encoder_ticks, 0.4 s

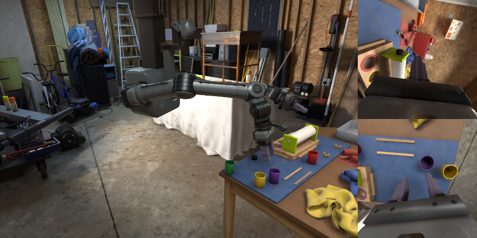R joints 108 7 -122 51 -66 21 -37, 706 -140 108, 26 0 -97, -9 -100 -2, 47. L joints 59 51 -47 72 -28 1 -23, 782 348 178, 88 -40 -26, 25 -9 97, 0. Torso joints 238. Base. Camera 868 -1062 613, -52 78 -35, 84 54 -4
3272,2131,662,2627,1296,2289,1625,47,2717,2625,1508,2872,1732,2061,1782,0,238,0,0,2048

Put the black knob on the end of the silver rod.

3245,2021,672,2587,1209,2379,1784,46,2718,2626,1508,2873,1731,2060,1782,0,238,0,0,2048
